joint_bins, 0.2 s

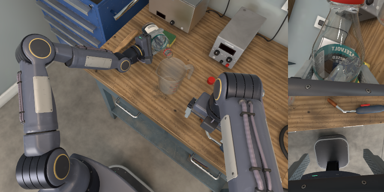R joints -25 22 4 87 -19 82 33, 436 -92 1102, 0 0 -100, 0 -100 0, 110. L joints 38 57 33 90 -34 -34 -95, 719 263 955, 97 -21 -12, -17 -30 -94, 72. Torso joints 505. Camera 186 -63 1683, 33 26 -90, 62 -78 0

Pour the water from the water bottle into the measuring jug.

128 128 128 128 128 128 128 255 124 126 121 128 125 118 115 144 128
